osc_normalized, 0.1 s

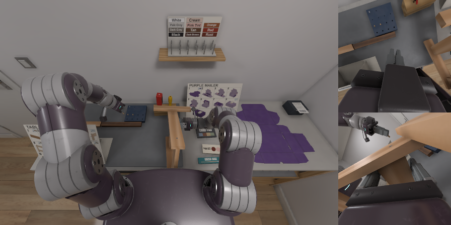R 451 -29 240, 5 100 0, 75 -4 -66, 81. L 491 258 324, 35 -17 -92, -47 -88 -2, 6. Base. Head -1 53. Camera 18 -2 922, 60 -1 -80, -2 -100 0

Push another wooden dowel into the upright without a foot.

[0.000, 0.000, 0.003, 0.000, 0.000, 0.000, -0.54, -0.017, -0.001, 0.019, -0.001, 0.003, -0.012, 0.99, 0.000, 0.000, 0.000, 0.000, 0.000]
